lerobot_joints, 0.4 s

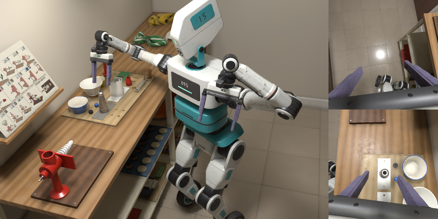R joints 143 102 -103 107 -81 111 -9, 334 -500 198, 30 16 -94, 35 -94 -5, 88. L joints 165 75 -109 119 -57 115 -101, 296 345 323, 30 0 -96, 48 -86 15, 128. Torso joints 325. Base. Camera 1233 1192 1264, -51 -65 -56, -75 66 -7
{"right_j1.pos": 142.7, "right_j2.pos": 102.2, "right_j3.pos": -103.4, "right_j4.pos": 107.0, "right_j5.pos": -81.0, "right_j6.pos": 111.0, "right_j7.pos": -9.3, "right_grip.pos": 69, "left_j1.pos": 165.5, "left_j2.pos": 74.9, "left_j3.pos": -108.8, "left_j4.pos": 119.0, "left_j5.pos": -57.4, "left_j6.pos": 115.2, "left_j7.pos": -100.7, "left_grip.pos": 100, "t1.pos": 325.2, "forward.pos": 0.0, "left.pos": 0.0, "turn_left.pos": 0.0}

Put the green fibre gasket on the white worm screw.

{"right_j1.pos": 117.8, "right_j2.pos": 108.6, "right_j3.pos": -79.1, "right_j4.pos": 104.0, "right_j5.pos": -78.6, "right_j6.pos": 114.8, "right_j7.pos": -20.7, "right_grip.pos": 69, "left_j1.pos": 165.5, "left_j2.pos": 74.8, "left_j3.pos": -108.7, "left_j4.pos": 119.0, "left_j5.pos": -57.4, "left_j6.pos": 115.2, "left_j7.pos": -100.7, "left_grip.pos": 100, "t1.pos": 324.8, "forward.pos": 0.0, "left.pos": 0.0, "turn_left.pos": 0.0}
